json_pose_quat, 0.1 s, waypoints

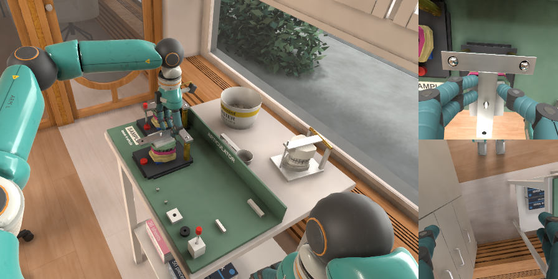R 436 -55 1080, 0 0 -100, 0 100 0, 126, tips 0 -75 146, 12 74 147, -12 74 147. L 456 532 985, -1 0 -100, 16 -99 0, 24, tips 0 20 145, 12 -21 146, -12 -21 146. Camera 238 -143 1553, 35 68 -65, 91 -40 7
{"right": {"position": [0.436, -0.055, 1.080], "rotation": [0.000, 0.000, 1.000, 0.000], "gripper": 0.126, "thumb": [0.000, -0.075, 0.146], "index": [0.012, 0.074, 0.147], "middle": [-0.012, 0.074, 0.147]}, "left": {"position": [0.456, 0.532, 0.985], "rotation": [0.001, 0.997, 0.079, -0.003], "gripper": 0.024, "thumb": [0.000, 0.020, 0.145], "index": [0.012, -0.021, 0.146], "middle": [-0.012, -0.021, 0.146]}}

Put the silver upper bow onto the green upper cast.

{"right": {"position": [0.436, -0.055, 1.081], "rotation": [0.001, 0.002, 1.000, 0.000]}, "left": {"position": [0.455, 0.527, 0.998], "rotation": [0.003, 0.997, 0.077, -0.001], "gripper": 0.027, "thumb": [0.000, 0.021, 0.145], "index": [0.012, -0.022, 0.146], "middle": [-0.012, -0.022, 0.146]}}
